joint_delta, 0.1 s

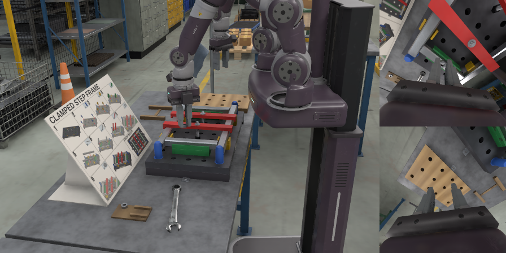R joints 48 -3 27 125 0 31 0, 233 -384 180, 0 0 -100, 75 67 0, 42. L joints -16 10 36 105 -1 28 126, 376 99 125, 0 1 -100, -94 -33 -1, 16. Torso joints 728. Base. Camera 316 1304 643, 3 -91 -40, -100 -2 -3

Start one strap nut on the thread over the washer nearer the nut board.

R500500500500501500498500 L418479494517509514659492 B500500500
